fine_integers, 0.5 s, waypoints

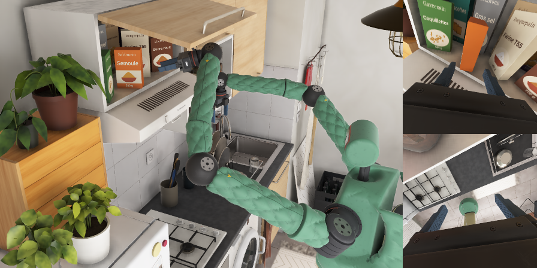R 909 -245 630, 0 0 -100, 0 -100 0, 110. L 860 260 1040, 79 55 -26, 57 -82 0, 64. Camera -253 1513 1524, 53 -73 -43, -81 -59 0
90881,-24484,62971,-31405,19,27,11000,85962,25951,103974,-21371,-6760,-16390,6419

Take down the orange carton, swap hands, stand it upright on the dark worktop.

90863,-24280,62997,-31413,20,12,11000,95987,33245,102195,-21383,-6633,-16418,6419
